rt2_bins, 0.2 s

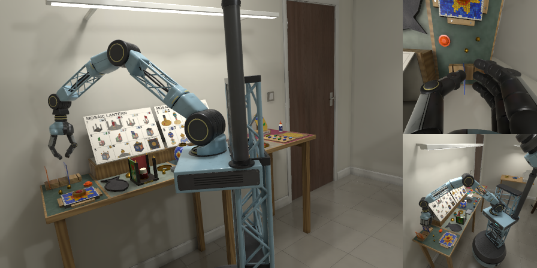R 835 -250 185, 10 8 -99, 80 59 12, 14, tips 0 -20 176, 30 17 178, 0 17 178, -30 18 178. Base. Camera 20 1085 502, 5 -98 -20, -100 -4 -9

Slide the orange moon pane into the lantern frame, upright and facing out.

0 168 127 123 128 128 128 231 128 128 128 128 128 128 128 128 128 128 128 128 128 128 128
